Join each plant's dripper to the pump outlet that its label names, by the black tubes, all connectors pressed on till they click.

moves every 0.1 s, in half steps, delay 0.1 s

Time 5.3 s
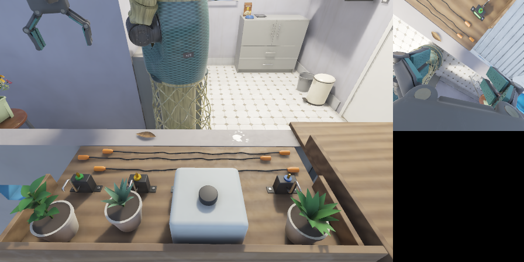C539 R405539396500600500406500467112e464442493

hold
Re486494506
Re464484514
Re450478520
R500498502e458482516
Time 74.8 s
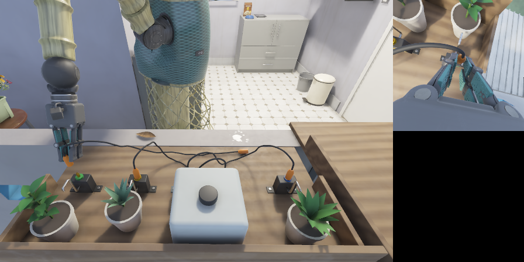C539 R404603349499586450400500500016e407455447

R502504501
hold
hold
R502500501
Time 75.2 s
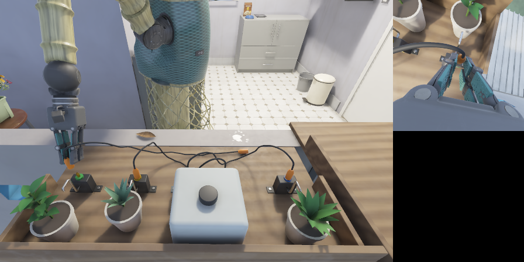C539 R404605349500587450400500500016e407455447

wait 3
R504502500
R510506497
R512510496501502498500
R512512496
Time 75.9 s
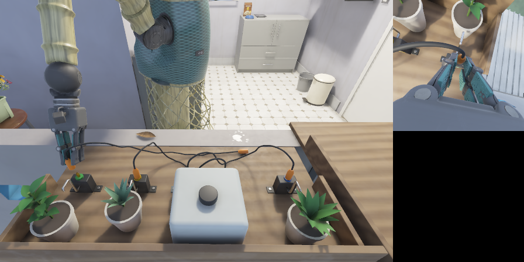C539 R405606349500587450400500500016e408456445

R507514498
R504514500
R502514501
R501514503
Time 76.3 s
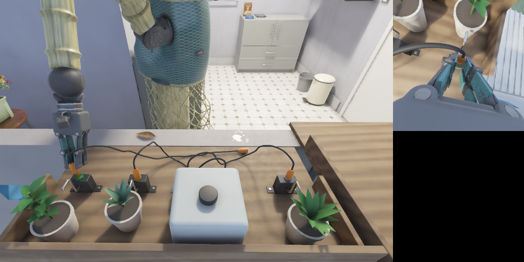C539 R406609348500587450400500501016e410458442

R501510503
R502508501
hold
hold
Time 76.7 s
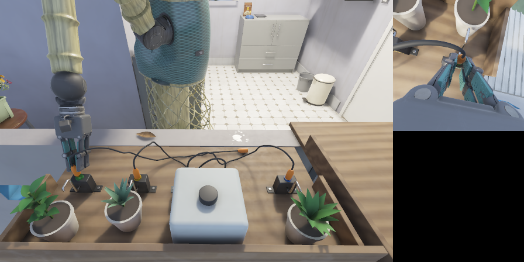C539 R406612348500587450400501501016e410459440

R499500502
hold
R499502502
R499508502
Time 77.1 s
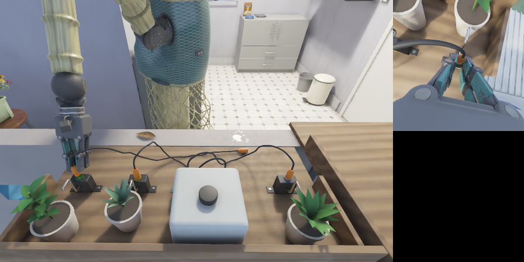C539 R406612348500587450400501501016e410459440

R502518501502500501500
R500526500504500501500
R500528500506500500500
R500530500509500499500
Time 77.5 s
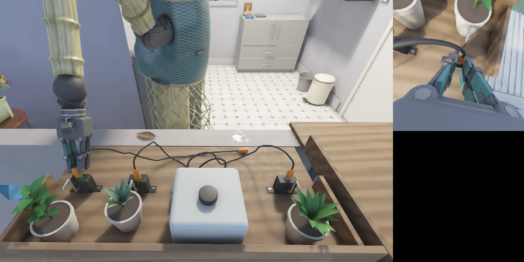C539 R406613348499586450400500501016e411461438

R500534500511500500500
hold
hold
hold
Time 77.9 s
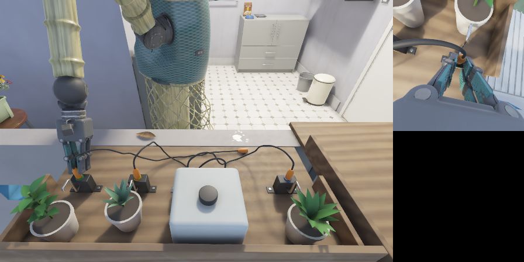C539 R406614348499587451400500501016e411461437

R500520500507500498500
R500512500504500500500
R500506500503500499500
R502500501501500498500
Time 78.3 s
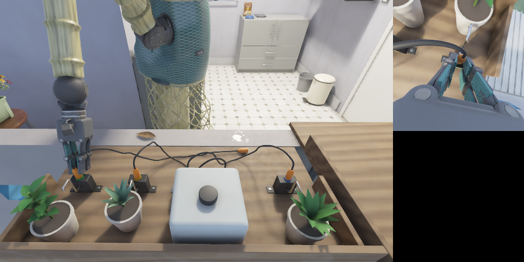C539 R406614348499587451400500501016e411461438

R502498501500500500500
R502496501
R502496501498500499500
hold
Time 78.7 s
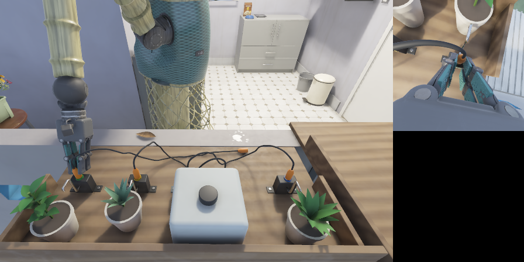C539 R406614348499587451400500501016e411461438

hold
R501496503500500500516
hold
hold
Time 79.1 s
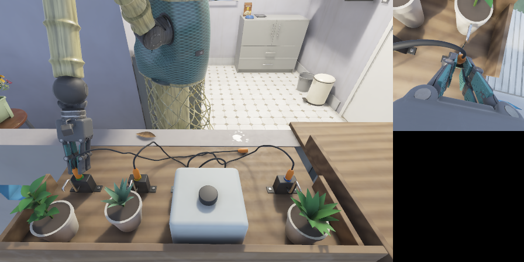C539 R406614348500587451400500501030e411460439

R500498500
R500498500
R502498507
R503496514
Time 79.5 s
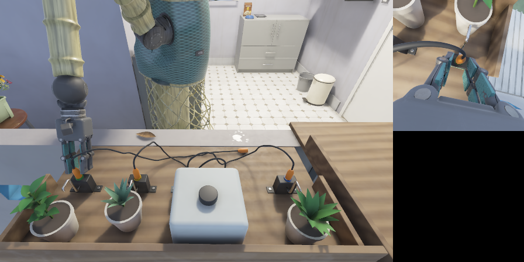C539 R406614348500587451400500501032e411460439

R515488529
R529480543503502497500
R555472551512512490500
R578466553522520481500
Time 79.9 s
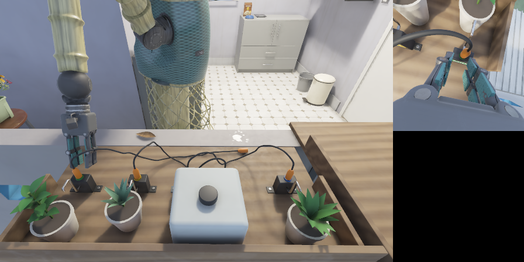C539 R411611355501588452400502503032e414455445

R597464550529524475500
R609466546534526472503
R621468542535528471500e480494518
R629470537534526472500e485500507
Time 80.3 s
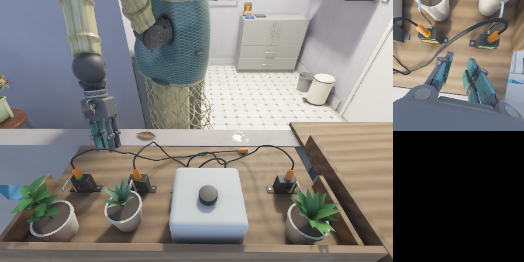C539 R432604366510595471404517524035e411451452

R634474536532524474500e494504493
R638476536530526473500
R640482532530526473500
R640488530532524472503
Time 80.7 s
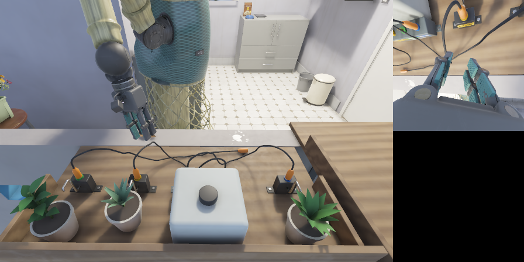C539 R461598373525596489416527547035e414451450

R643492529532524472500
R642496526530524471500
R640502526530526471500
R636506524532528472500
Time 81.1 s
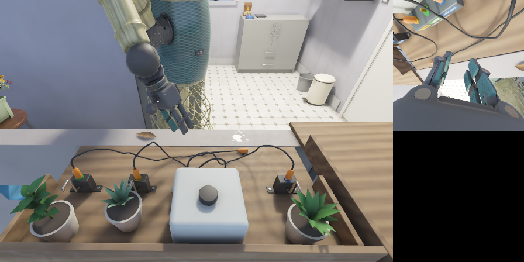C539 R492597380543590504432529568038e416458440

R629514521533528470500e479570426
R625522520534528468500
R612530515534530466500
R600538513537532465500
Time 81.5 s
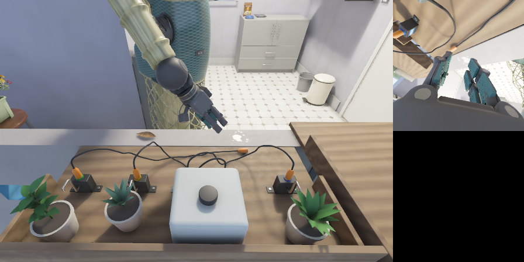C539 R520601384562577514454522586038e414474423

R582544510537532465500
R564548505534532466500
R542550501527526474500e438644438
R524548499518518481500e456616458
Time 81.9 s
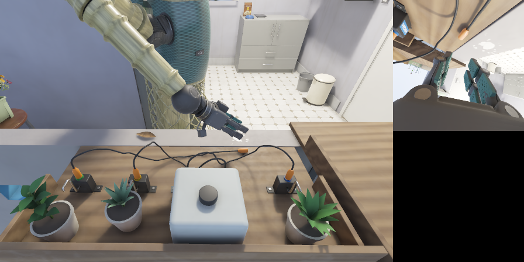C539 R536612386581557515478505597038e402503407

R515538501509510488500e474582473
R506530502504504495500e485552484
R502518501
R501508498
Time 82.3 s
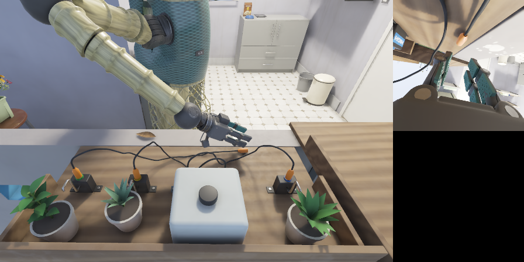C539 R539619386585551514484500599038e399515403

R500504500
hold
hold
hold
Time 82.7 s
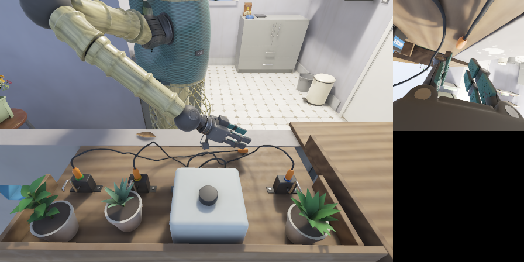C539 R539620386585550514484500599038e399516403

hold
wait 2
R500494500500508500500
R500490500500514500500
R500498500498516499500
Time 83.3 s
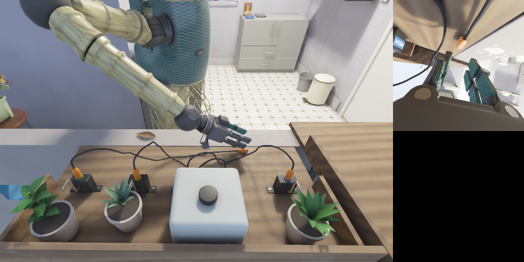C539 R539620386586550510488500599038e396517403

R501508498498514499500
R500510500
R500502500
hold
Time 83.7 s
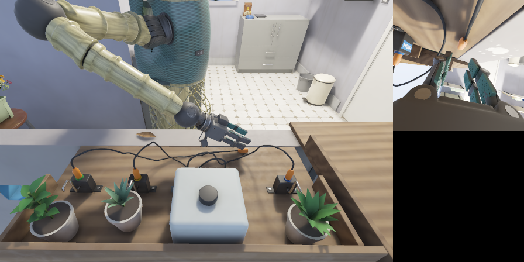C539 R539621386586550504496500600038e392523403

hold
hold
hold
hold
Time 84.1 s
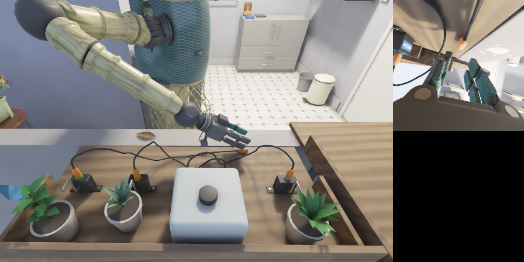C539 R539621386586550504495500600038e392523403

hold
R504504501500500500488
R507510498
R510522497
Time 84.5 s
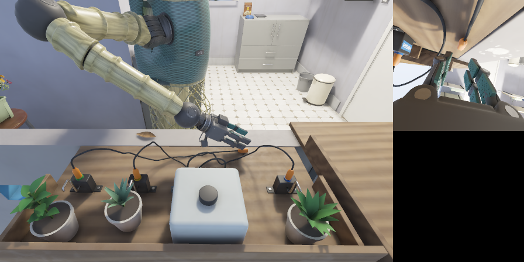C539 R539622385586550504495500600038e392524402

R510530497501498498500
R507534498
R503530499
R500520500
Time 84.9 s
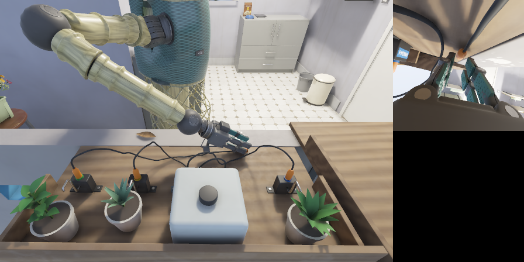C539 R541629385587550505494500600026e394531400

R499510502
R501504503
hold
hold
R502502501499500502474
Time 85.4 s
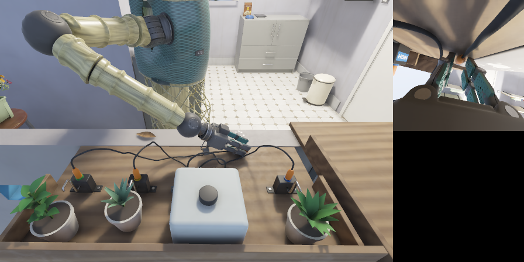C539 R541630385587549505495500600026e393532399

hold
hold
R500502500500500500500
hold
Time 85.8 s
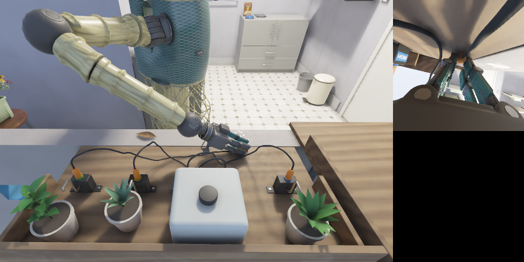C539 R541630385587550505495500600017e394532399

hold
R500496500
R500484500
R497460501
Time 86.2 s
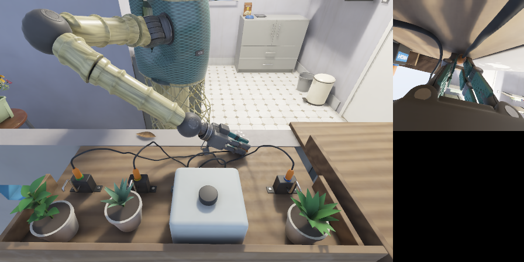C539 R541629385587549505495500600016e394531400

R493442502499498504500
R489436500493492508500
R487442499486486514500
R484444498482484519500e553368540
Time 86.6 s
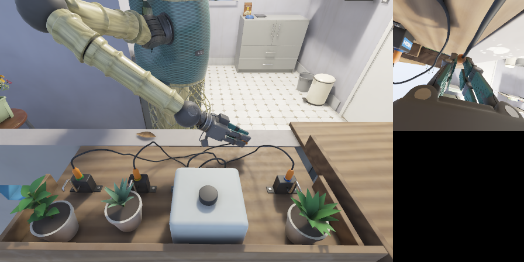C539 R538616384584554507489505599016e398511405

R474444496475476525500e563358554
R464442493466468532500e577348568
R459448491462466537500e590350577
R455458489462466539500e601362584
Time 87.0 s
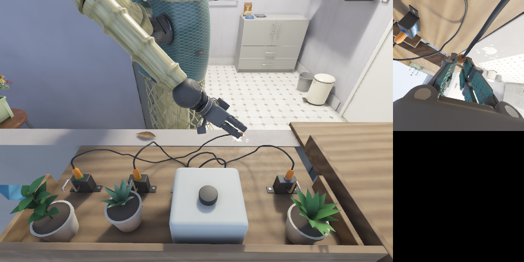C539 R531604383569572508466522592016e412481418

R452468486461464541500e605380585
R450476481459462540500e607400584
R448484478458462542500e609416580
R451492477458462542500e609432574
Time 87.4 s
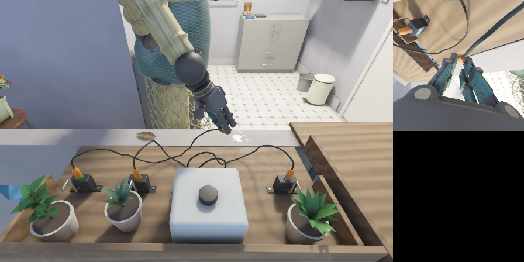C539 R520599379545589500436532569016e432460435

R454498476458462542500e617446570
R457504473458462542500e622460568
R462510470458460542500e631472565
R465514469458460542500
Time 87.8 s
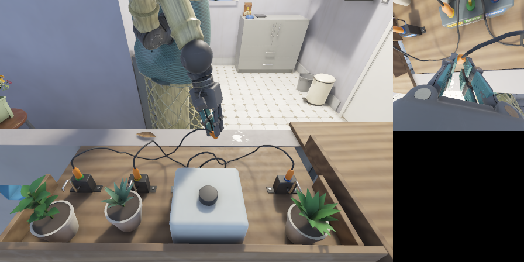C539 R510599373520596480411526538016e455451448

R470516465456462541500
R474516462457462539500
R479518455466470532500
R483516444475478525500
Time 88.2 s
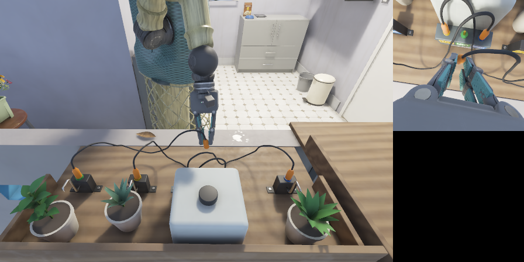C539 R504603365503590456400506507016e485454459

R488514437486486514500
R491510439493494506500
R493506450
R498502465
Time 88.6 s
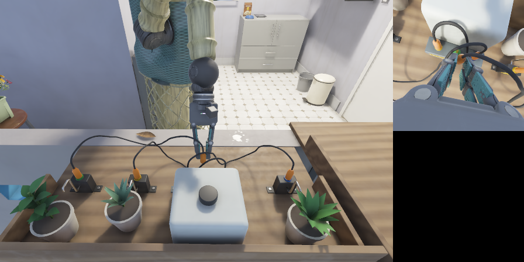C539 R502605352499587451400500501016e491460454

R502500479
R500498489
R500498496
hold
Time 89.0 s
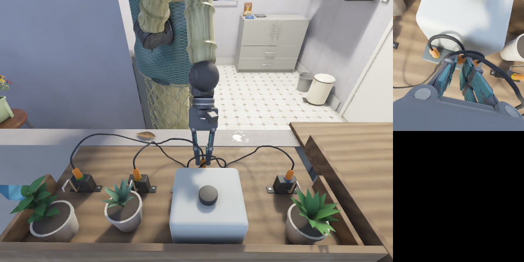C539 R502605349499587450400500501016e490461451

hold
hold
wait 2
R504502500
R508506497
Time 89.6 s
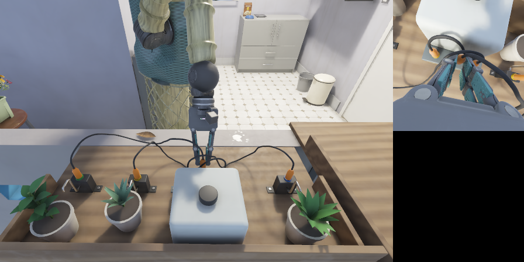C539 R502605349500587450400500501016e490461451

R510510495
R510514495
R508514497
R504512500
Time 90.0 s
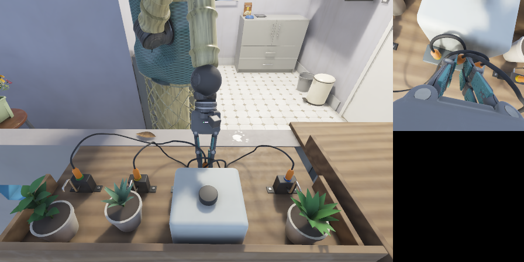C539 R504608348499587451400500501016e492463450

R502512501
R500514500
R500514500
R500510500
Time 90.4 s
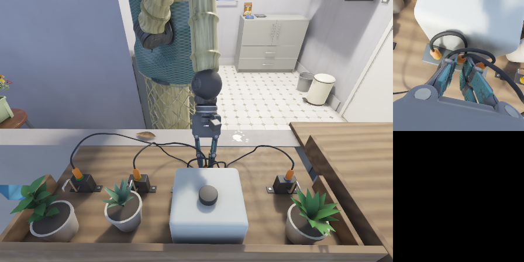C539 R504611347500587450400500501016e494465448

hold
R499500502
hold
hold
R499508502
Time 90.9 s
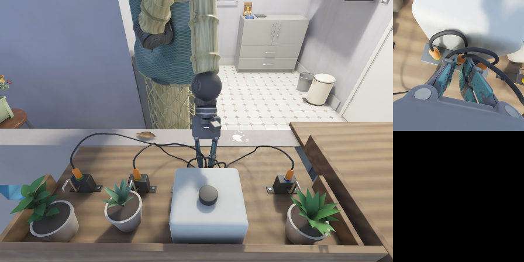C539 R504612347500587450400500501016e494465448

R499518502
R500524500504500500500
R500530500508500501500
R499530502508500501500
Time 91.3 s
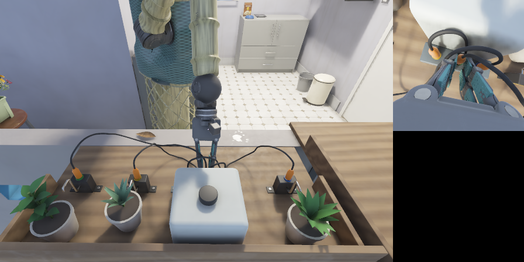C539 R505613347500587450400500501016e495467447

R500534500508500501500
R500534500
hold
hold
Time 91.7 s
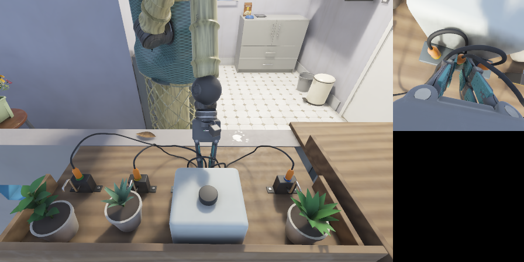C539 R505615347500587450400500501016e496468446

hold
R499520502506500500500
R499512502504500500500
R499504502502500501500
R499498502
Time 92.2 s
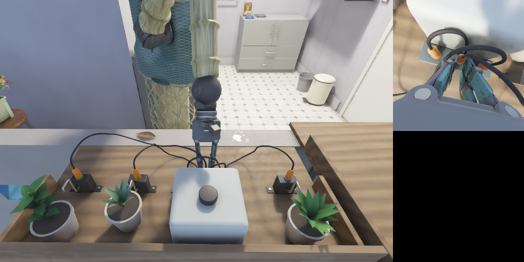C539 R505615347500587450400500501016e496467447

R499496502
R499494502500500500500
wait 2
R499498502500500500500
hold
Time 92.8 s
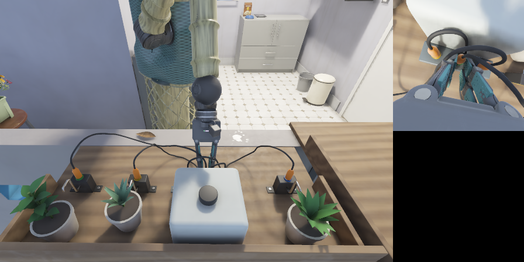C539 R505614347500587451400500501016e495467447

hold
hold
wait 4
R500498500500500500515
hold
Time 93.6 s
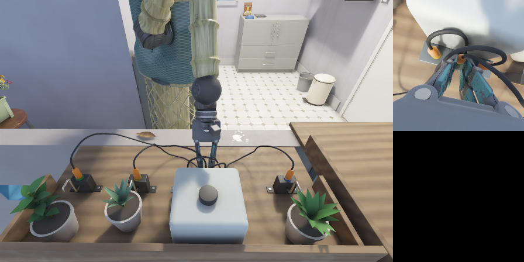C539 R505614347500587451400500501017e495467446

hold
hold
R501500503
R500498506
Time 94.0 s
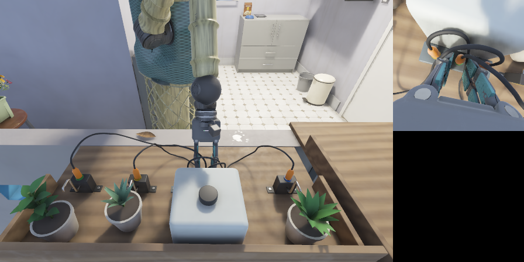C539 R504614347500587451400500501032e495467447

R499492515497500501500
R499486530
R503478544
R501466558
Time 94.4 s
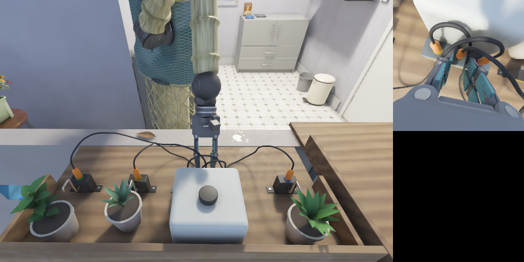C539 R505612353500586450400500501032e497464452

R500456566500500500519
R501446569
R502438567502500501535
R499432564
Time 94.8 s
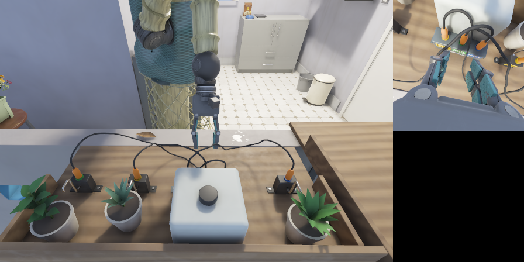C539 R505600368500586450400500501068e495454468

R499430558502500501509
R500436549
R501444537
R500464523500502500503
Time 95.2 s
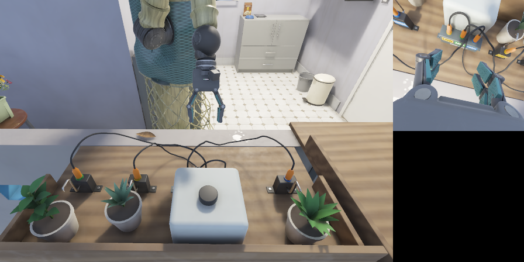C539 R505586378499587450400500501077e489445484

R500480511
R502492505
hold
hold
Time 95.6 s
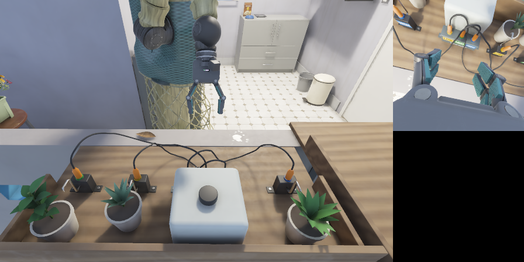C539 R505584380499587450400500501080e488443487

hold
hold
hold
hold
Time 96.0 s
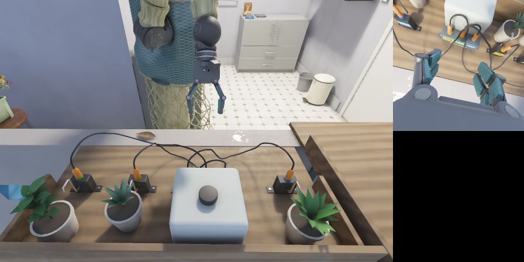C539 R505584380499587450400500501080e488443487

hold
hold
hold
hold
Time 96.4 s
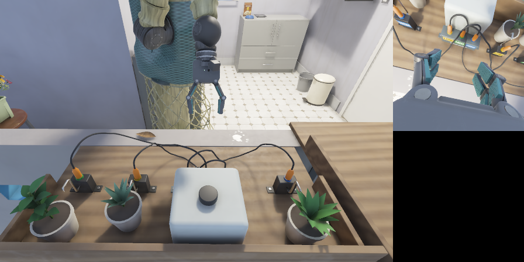C539 R505584380499587450400500501080e488443487

hold
hold
hold
hold
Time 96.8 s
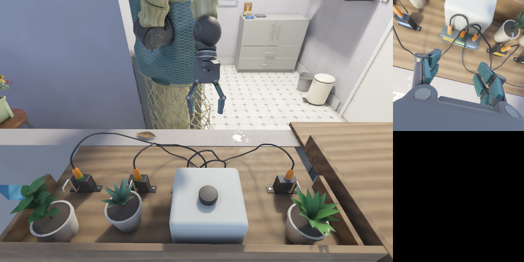C539 R505584380499587450400500501080e488443487

hold
hold
hold
hold
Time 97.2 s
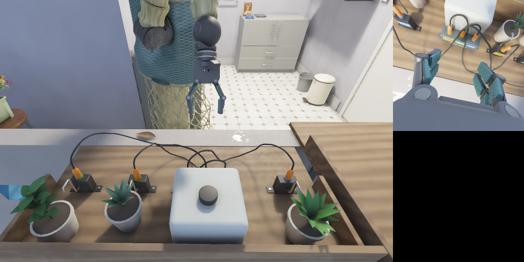C539 R505584380499587450400500501080e488443487

done
